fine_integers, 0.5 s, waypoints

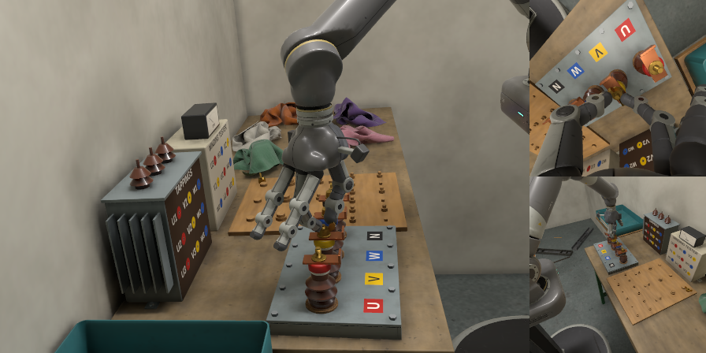R 584 377 155, 0 0 -100, 69 73 0, 13, tips 0 -21 175, 30 124 158, 0 15 176, -30 124 158. Camera 546 1253 573, 14 -93 -35, -99 -11 -10
58429,37659,15476,11578,29167,-42,1318,0,-2148,17475,3034,12392,15774,0,1500,17604,-3035,12368,15797

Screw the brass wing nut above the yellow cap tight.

58447,37561,15445,17577,26001,-60,2104,0,-2346,17615,3034,12480,15674,0,2096,17828,-3034,12485,15678
